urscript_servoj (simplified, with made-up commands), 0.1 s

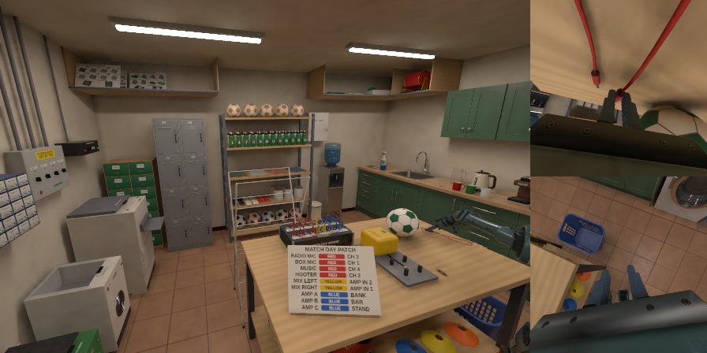R joints 143 55 -108 121 -73 83 -122, 405 -198 318, 43 6 -90, 11 -99 -1, 30. L joints 90 45 -121 45 -116 67 97, 576 628 41, 8 70 -71, -99 13 1, 13. Torso joints 386. Base. Camera -1444 478 862, 71 67 -23, 68 -73 -1
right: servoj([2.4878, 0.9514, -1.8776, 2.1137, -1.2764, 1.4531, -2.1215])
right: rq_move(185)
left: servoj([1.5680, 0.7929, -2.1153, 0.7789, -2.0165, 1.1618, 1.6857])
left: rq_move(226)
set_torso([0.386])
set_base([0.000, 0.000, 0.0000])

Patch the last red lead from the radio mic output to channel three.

right: servoj([2.4880, 0.9519, -1.8776, 2.1146, -1.2767, 1.4529, -2.1213])
left: servoj([1.6686, 0.8583, -2.1219, 0.9141, -2.0312, 1.2258, 1.5901])
left: rq_move(255)
set_base([0.000, 0.000, -0.0005])
